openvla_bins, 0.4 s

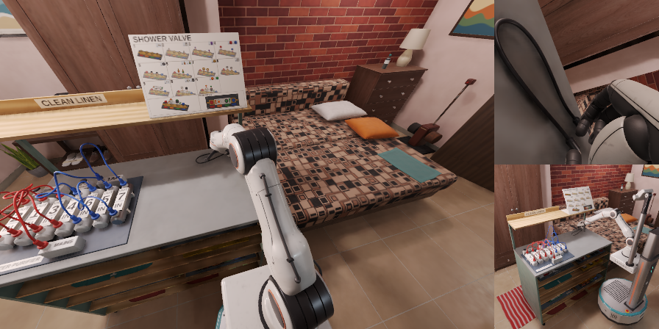R -126 -79 1068, 37 40 84, -54 -64 55, 11, tips 25 44 154, 25 90 156, 9 62 105, -14 57 94, -30 56 85. Base. Head -15 43. Camera 1542, 0 -73 -68

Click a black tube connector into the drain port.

128 133 132 128 128 128 20 128 128 128 128 128 128 128 128 128 128 128 128 128 128 128 128 128 128 128 128
